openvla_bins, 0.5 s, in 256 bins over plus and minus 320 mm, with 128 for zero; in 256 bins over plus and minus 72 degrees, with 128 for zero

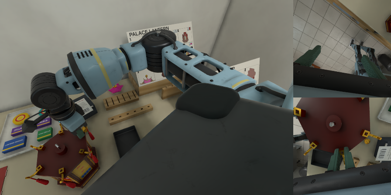R -243 128 480, -1 70 72, -82 -42 40, 13. L -435 326 31, -1 69 72, 71 -51 49, 110. Base. Head -45 46. Camera 1395, 0 -69 -72

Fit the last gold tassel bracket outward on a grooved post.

128 128 128 128 128 128 61 128 128 128 128 128 128 255 128 128 128 128 128
